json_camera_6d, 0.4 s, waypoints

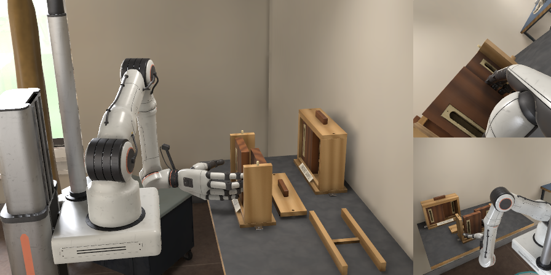R 92 115 1863, 92 -17 36, 39 25 -89, 136, tips 22 -26 169, 30 161 170, 6 160 172, -18 159 167, -40 160 136. Base. Camera 880, -3 -94 -35
{"arm": {"position": [0.092, 0.115, 1.863], "rotation": [-0.066, -0.954, -0.294, 0.392, 0.246, -0.887], "gripper": 0.136, "thumb": [0.022, -0.026, 0.169], "index": [0.030, 0.161, 0.170], "middle": [0.006, 0.160, 0.172], "ring": [-0.018, 0.159, 0.167], "little": [-0.040, 0.160, 0.136]}, "base": [0.000, 0.000, 0.000]}

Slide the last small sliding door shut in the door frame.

{"arm": {"position": [0.089, 0.107, 1.886], "rotation": [-0.066, -0.953, -0.295, 0.395, 0.246, -0.885], "gripper": 0.136, "thumb": [0.022, -0.026, 0.169], "index": [0.030, 0.157, 0.171], "middle": [0.006, 0.159, 0.172], "ring": [-0.018, 0.159, 0.167], "little": [-0.040, 0.157, 0.139]}, "base": [0.000, 0.000, 0.000]}
